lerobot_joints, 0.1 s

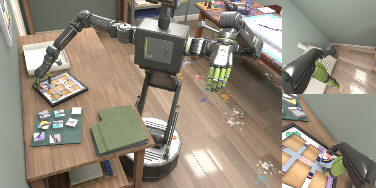R joints 88 110 -115 90 -99 26 -165, 286 -670 830, 1 1 -100, 88 -48 0, 48, tips 15 15 124, 23 78 126, 6 78 125, -10 43 57, -22 41 52. L joints 129 50 -84 81 90 -98 32, 497 297 1295, 0 0 -100, -100 0 0, 96, tips 15 12 123, 21 -106 124, 4 -106 125, -13 -107 122, -28 -104 102. Torso joints 405. Base. Camera 1339 241 1871, -74 -19 -65, -30 95 6
{"right_j1.pos": 88.2, "right_j2.pos": 110.0, "right_j3.pos": -115.3, "right_j4.pos": 89.6, "right_j5.pos": -98.6, "right_j6.pos": 26.4, "right_j7.pos": -164.8, "right_grip.pos": 50, "right_thumb_x.pos": 15.0, "right_thumb_y.pos": 14.8, "right_thumb_z.pos": 124.2, "right_index_x.pos": 23.3, "right_index_y.pos": 78.2, "right_index_z.pos": 125.6, "right_middle_x.pos": 6.5, "right_middle_y.pos": 78.3, "right_middle_z.pos": 125.1, "right_ring_x.pos": -10.2, "right_ring_y.pos": 42.7, "right_ring_z.pos": 57.0, "right_little_x.pos": -21.8, "right_little_y.pos": 41.1, "right_little_z.pos": 51.9, "left_j1.pos": 129.1, "left_j2.pos": 49.7, "left_j3.pos": -84.2, "left_j4.pos": 81.1, "left_j5.pos": 90.3, "left_j6.pos": -97.6, "left_j7.pos": 31.6, "left_grip.pos": 100, "left_thumb_x.pos": 15.1, "left_thumb_y.pos": 12.0, "left_thumb_z.pos": 123.1, "left_index_x.pos": 21.1, "left_index_y.pos": -105.6, "left_index_z.pos": 124.2, "left_middle_x.pos": 4.0, "left_middle_y.pos": -106.2, "left_middle_z.pos": 125.3, "left_ring_x.pos": -12.5, "left_ring_y.pos": -106.9, "left_ring_z.pos": 121.5, "left_little_x.pos": -28.1, "left_little_y.pos": -104.4, "left_little_z.pos": 102.2, "t1.pos": 405.4, "forward.pos": 0.0, "left.pos": 0.0, "turn_left.pos": 0.0}

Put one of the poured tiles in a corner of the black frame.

{"right_j1.pos": 88.2, "right_j2.pos": 109.9, "right_j3.pos": -115.4, "right_j4.pos": 89.5, "right_j5.pos": -98.3, "right_j6.pos": 26.5, "right_j7.pos": -165.0, "right_grip.pos": 35, "right_thumb_x.pos": 15.0, "right_thumb_y.pos": 18.8, "right_thumb_z.pos": 124.2, "right_index_x.pos": 23.3, "right_index_y.pos": 76.2, "right_index_z.pos": 125.6, "right_middle_x.pos": 6.5, "right_middle_y.pos": 77.3, "right_middle_z.pos": 125.1, "right_ring_x.pos": -10.3, "right_ring_y.pos": 42.8, "right_ring_z.pos": 57.4, "right_little_x.pos": -21.3, "right_little_y.pos": 41.1, "right_little_z.pos": 52.1, "left_j1.pos": 129.1, "left_j2.pos": 49.6, "left_j3.pos": -84.2, "left_j4.pos": 81.1, "left_j5.pos": 90.3, "left_j6.pos": -97.6, "left_j7.pos": 31.6, "left_grip.pos": 100, "left_thumb_x.pos": 15.1, "left_thumb_y.pos": 12.0, "left_thumb_z.pos": 123.1, "left_index_x.pos": 21.1, "left_index_y.pos": -105.6, "left_index_z.pos": 124.2, "left_middle_x.pos": 4.0, "left_middle_y.pos": -106.2, "left_middle_z.pos": 125.3, "left_ring_x.pos": -12.5, "left_ring_y.pos": -106.9, "left_ring_z.pos": 121.5, "left_little_x.pos": -28.1, "left_little_y.pos": -104.4, "left_little_z.pos": 102.2, "t1.pos": 405.4, "forward.pos": -0.3, "left.pos": 0.0, "turn_left.pos": 0.0}
